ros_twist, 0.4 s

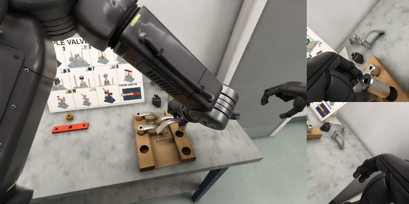R 492 -284 1043, 11 9 -99, 76 64 14, 44, tips 13 11 104, 20 67 105, 5 68 105, -9 34 55, -18 32 50. L 433 -10 994, 2 13 -99, -92 -38 -7, 14, tips 12 -25 105, 20 -52 106, 5 -51 105, -8 -36 49, -18 -34 44. Base. Camera 134 14 1348, 71 14 -69, 20 -98 0

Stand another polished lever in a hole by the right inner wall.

right_twist: {linear: {x: 0.000, y: 0.000, z: 0.000}, angular: {x: 0.00, y: 0.00, z: 0.00}}
right_gripper: {position: 0.044}
right_thumb: {thumb_x: 0.000, thumb_y: 0.000, thumb_z: 0.000}
right_index: {index_x: 0.000, index_y: 0.000, index_z: 0.000}
right_middle: {middle_x: 0.000, middle_y: 0.000, middle_z: 0.000}
right_ring: {ring_x: 0.000, ring_y: 0.000, ring_z: 0.000}
right_little: {little_x: 0.000, little_y: 0.000, little_z: 0.000}
left_twist: {linear: {x: -0.001, y: 0.004, z: -0.030}, angular: {x: 0.00, y: 0.00, z: 0.00}}
left_gripper: {position: 0.000}
left_thumb: {thumb_x: 0.000, thumb_y: 0.000, thumb_z: 0.000}
left_index: {index_x: 0.000, index_y: 0.000, index_z: 0.000}
left_middle: {middle_x: 0.000, middle_y: 0.000, middle_z: 0.000}
left_ring: {ring_x: 0.000, ring_y: 0.000, ring_z: 0.000}
left_little: {little_x: 0.000, little_y: 0.000, little_z: 0.000}
cmd_vel: {linear: {x: 0.000, y: 0.000}, angular: {z: 0.000}}
